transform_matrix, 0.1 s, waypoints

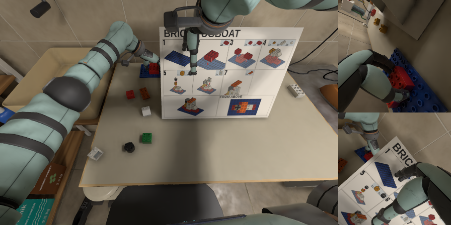R 439 -97 1131, 0 0 -100, 100 0 0, 81, tips 13 -10 103, 18 89 104, 3 90 105. L 663 4 923, 25 -3 -97, 8 100 -1, 41, tips 12 -13 104, 17 -67 105, 4 -68 105. Base. Camera 142 -9 1337, 54 -7 -84, -11 -99 2
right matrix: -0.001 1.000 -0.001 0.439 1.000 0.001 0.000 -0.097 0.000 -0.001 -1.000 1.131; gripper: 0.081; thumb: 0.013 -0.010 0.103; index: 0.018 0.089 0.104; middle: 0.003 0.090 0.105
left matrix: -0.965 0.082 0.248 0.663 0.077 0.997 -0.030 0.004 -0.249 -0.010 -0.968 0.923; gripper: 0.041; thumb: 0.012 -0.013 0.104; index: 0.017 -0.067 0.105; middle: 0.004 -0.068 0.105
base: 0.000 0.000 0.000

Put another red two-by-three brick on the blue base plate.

right matrix: -0.001 1.000 -0.002 0.441 1.000 0.001 0.000 -0.098 0.000 -0.002 -1.000 1.130
left matrix: -0.967 0.078 0.244 0.663 0.074 0.997 -0.026 0.005 -0.246 -0.007 -0.969 0.912; gripper: 0.027; thumb: 0.015 -0.046 0.094; index: 0.017 -0.046 0.101; middle: 0.004 -0.055 0.102
